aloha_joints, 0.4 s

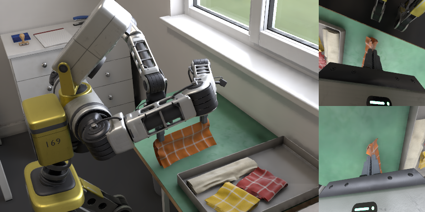R joints 107 15 -106 81 -75 86 56, 483 -54 109, 1 -9 -100, 12 -99 9, 2. L joints 129 -2 -112 109 123 -55 101, 291 -79 110, 1 -9 -100, -12 99 -9, 2. Torso joints 300. Base. Camera -151 -1078 875, 35 79 -50, 90 -43 -5
[2.245, -0.033, -1.961, 1.901, 2.146, -0.959, 1.762, 0.02, 1.866, 0.258, -1.852, 1.409, -1.305, 1.501, 0.973, 0.02, 0.300, 0.000, 0.000, 0.000]

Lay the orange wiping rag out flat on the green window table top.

[2.242, 0.093, -2.047, 2.083, 2.009, -0.790, 1.821, 0.00, 1.834, 0.108, -1.883, 1.315, -1.332, 1.523, 1.021, 0.00, 0.300, 0.000, 0.000, 0.000]
